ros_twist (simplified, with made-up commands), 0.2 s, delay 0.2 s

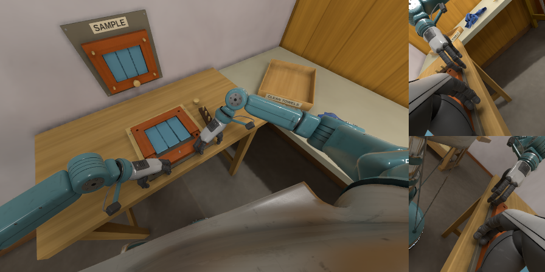R 399 -144 890, 0 0 -100, -19 98 0, 68, tips 15 5 124, 21 88 125, 4 88 125. L 337 76 892, 0 0 -100, -33 94 0, 66, tips 15 -6 125, 21 -87 125, 4 -88 126. Base. Camera 119 -23 1403, 54 -19 -82, -33 -94 0

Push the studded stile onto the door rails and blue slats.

right_twist: {linear: {x: 0.004, y: -0.001, z: -0.001}, angular: {x: 0.00, y: 0.00, z: 0.00}}
right_gripper: {position: 0.068}
right_thumb: {thumb_x: 0.000, thumb_y: 0.000, thumb_z: 0.000}
right_index: {index_x: 0.000, index_y: 0.000, index_z: 0.000}
right_middle: {middle_x: 0.000, middle_y: 0.000, middle_z: 0.000}
left_twist: {linear: {x: 0.000, y: 0.000, z: 0.000}, angular: {x: 0.00, y: 0.00, z: 0.00}}
left_gripper: {position: 0.066}
left_thumb: {thumb_x: 0.000, thumb_y: 0.000, thumb_z: 0.000}
left_index: {index_x: 0.000, index_y: 0.000, index_z: 0.000}
left_middle: {middle_x: 0.000, middle_y: 0.000, middle_z: 0.000}
cmd_vel: {linear: {x: 0.000, y: 0.000}, angular: {z: 0.00}}
